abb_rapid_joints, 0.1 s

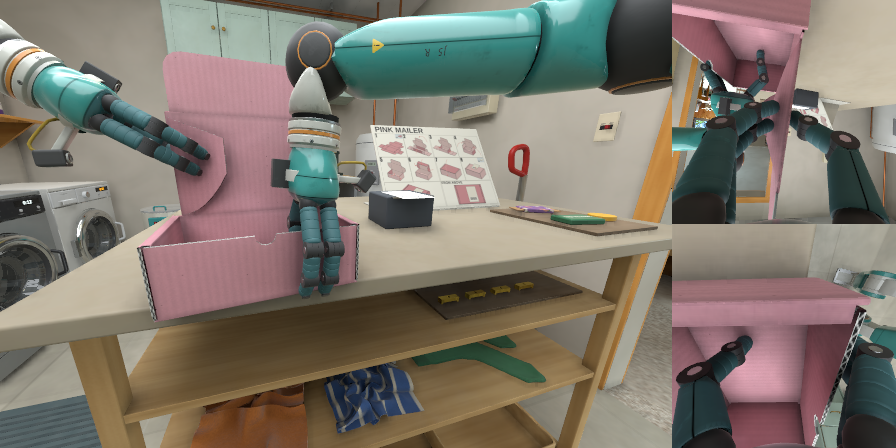R joints 99 46 -72 98 -90 83 62, 484 -44 18, -1 10 -99, -98 -19 -1, 70, tips 0 -44 145, 12 43 147, -12 43 146. L joints 88 71 -60 94 -46 48 41, 566 92 153, 15 -84 -53, 97 22 -7, 10, tips 0 11 144, 12 -13 146, -12 -18 145. Torso joints 427. Base. Head -13 15. Camera 192 -20 151, 95 -21 -25, -22 -98 0
T_ROB_R: MoveAbsJ [99.4,46.1,-71.9,98.2,-90.3,83.3,62.0], vmax, fine, tool0;
T_ROB_R: g_MoveTo 70.0;
T_ROB_R: Set_thumb [0.0,-44.3,145.3];
T_ROB_R: Set_index [11.5,42.8,146.7];
T_ROB_R: Set_middle [-11.5,42.8,146.5];
T_ROB_L: MoveAbsJ [87.8,70.9,-60.5,93.6,-46.5,48.4,40.6], vmax, fine, tool0;
T_ROB_L: g_MoveTo 9.9;
T_ROB_L: Set_thumb [0.0,11.3,144.3];
T_ROB_L: Set_index [11.5,-13.0,145.9];
T_ROB_L: Set_middle [-11.5,-18.4,145.2];
Set_torso [427.4];
Set_base [0.0,0.0,0.0];
Set_head [-12.5,14.5];

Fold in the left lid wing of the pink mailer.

T_ROB_R: MoveAbsJ [98.4,44.9,-72.8,95.3,-88.5,84.2,60.3], vmax, fine, tool0;
T_ROB_R: g_MoveTo 55.4;
T_ROB_R: Set_thumb [0.0,-39.3,145.8];
T_ROB_R: Set_index [11.5,42.6,146.1];
T_ROB_R: Set_middle [-11.5,42.7,147.2];
T_ROB_L: MoveAbsJ [86.4,73.3,-59.2,94.8,-45.1,49.4,39.3], vmax, fine, tool0;
T_ROB_L: g_MoveTo 18.3;
T_ROB_L: Set_thumb [0.0,19.3,143.8];
T_ROB_L: Set_index [11.5,-21.5,145.9];
T_ROB_L: Set_middle [-11.5,-27.0,145.2];
Set_torso [426.5];
Set_base [0.0,0.1,0.0];
